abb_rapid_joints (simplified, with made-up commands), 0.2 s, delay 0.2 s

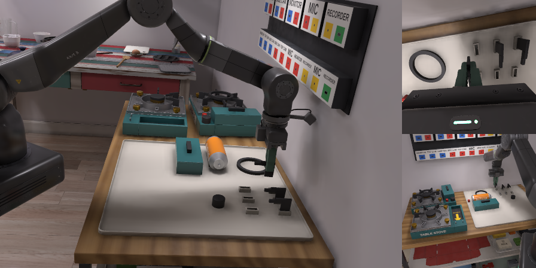R joints 56 66 43 0 69 8, 404 -627 75, 2 -4 -100, -90 -44 0, 5. Torso joints 439. Base. Camera -517 -817 532, 85 37 -39, 43 -90 10
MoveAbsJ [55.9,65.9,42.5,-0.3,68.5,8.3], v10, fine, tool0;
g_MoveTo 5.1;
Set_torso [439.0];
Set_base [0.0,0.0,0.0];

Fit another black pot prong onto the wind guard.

MoveAbsJ [47.5,56.8,57.3,-1.2,64.1,34.7], v400, fine, tool0;
g_MoveTo 0.0;
